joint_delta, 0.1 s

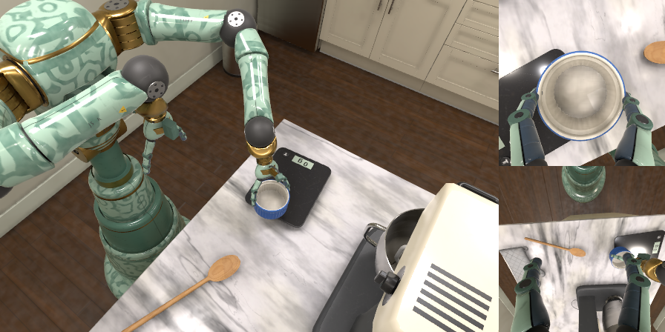R joints 113 28 -87 101 110 -98 -15, 356 -38 306, 0 0 -100, 0 100 0, 83, tips 0 -50 96, 0 49 97. L joints 98 35 -120 86 -96 41 -61, 504 118 91, 37 -20 -91, -47 -88 0, 82, tips 0 47 96, 0 -46 96. Torso joints 490. Camera 713 -286 818, -34 49 -80, 81 58 2

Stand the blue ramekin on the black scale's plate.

R501500501499501499500500 L507559490496543489411485t500471502i500544497 T499
